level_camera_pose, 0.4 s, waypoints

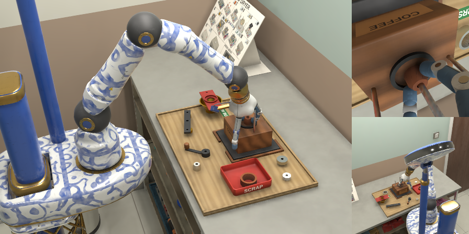R 181 1005 1407, 19 90 38, 41 -43 80, 88, tips 0 -112 126, 20 10 149, -19 10 149. Base. Camera 1115, -3 57 82, 100 6 0
R545751602519590538541457580088t500500500i500500500m500500500 B500500500

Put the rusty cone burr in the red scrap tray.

R545716602519590539540457581072i495498499m505498498
